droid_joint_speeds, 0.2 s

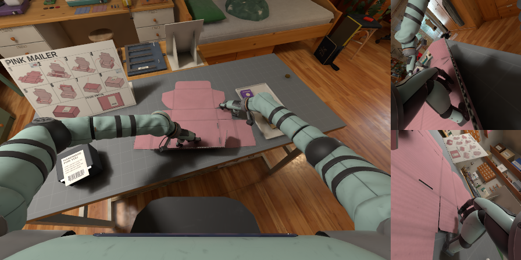R joints 44 29 -42 52 103 -44 -57, 590 -161 4, 24 10 -97, 46 86 20, 31, tips 12 9 91, 13 70 91, 5 36 63. L joints 55 37 -82 90 83 -38 -8, 408 31 1, 1 0 -100, -21 98 0, 31, tips 13 -9 91, 13 -69 91, 5 -37 62. Torso joints 348. Base. Head 0 55. Camera 80 0 626, 55 0 -84, 0 -100 0

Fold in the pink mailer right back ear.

[0.02, -0.03, -0.04, 0.02, -0.07, 0.04, 0.09, 0.61, 0.000, 0.000, 0.000, 0.000, 0.000, 0.000, 0.000, 0.000, 0.000, 0.00, 0.00, 0.00, 0.00, 0.01, 0.00, -0.01, 0.56, 0.000, 0.000, 0.000, 0.000, -0.005, -0.002, 0.000, 0.000, 0.000, 0.000, 0.000, 0.000, 0.00, 0.00, 0.00]
